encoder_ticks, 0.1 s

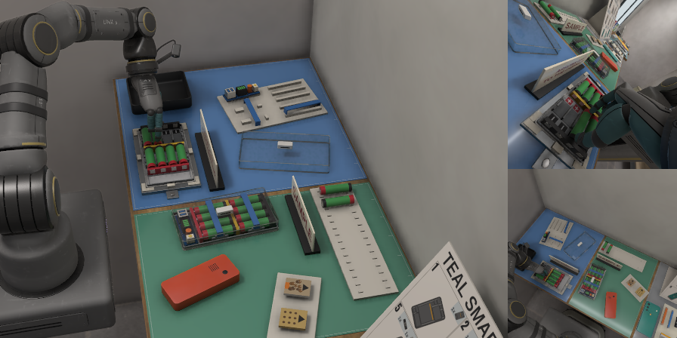R joints -86 44 -36 81 3 91 141, 299 313 41, 0 0 -100, 0 -100 0, 27, tips 13 12 105, 13 66 105, 6 36 62. Torso joints 473. Base. Camera 223 -973 1043, 16 74 -66, 98 -21 1
1067,2553,1634,2975,2078,3086,3650,27,13,12,105,13,66,105,6,36,62,473,0,0,2048

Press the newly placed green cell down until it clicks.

1072,2569,1641,2975,2085,3071,3652,27,13,12,105,13,67,105,6,36,63,472,0,0,2048
